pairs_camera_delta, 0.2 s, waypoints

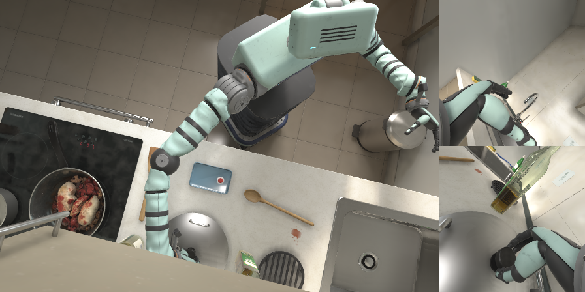R -106 405 955, 0 9 100, 75 66 -6, 36, tips 12 11 105, 18 60 106, 4 59 106. L 652 -18 834, -54 80 -24, -84 -53 12, 81, tips 13 10 103, 18 -89 104, 3 -89 105. Base. Camera 1046, 0 -10 -100

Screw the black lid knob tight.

R: position x=-1 y=+0 z=+0 rotation rx=+0.1 ry=+1.2 rz=+12.8 grip=-4 thumb thumb_x=+1 thumb_y=+2 thumb_z=+0 index index_x=+0 index_y=-2 index_z=-1 middle middle_x=+0 middle_y=-4 middle_z=+0 | L: position x=+0 y=+0 z=+0 rotation rx=-0.1 ry=+0.0 rz=+0.0 | base forward=+0 left=+0 turn_left=+0.0
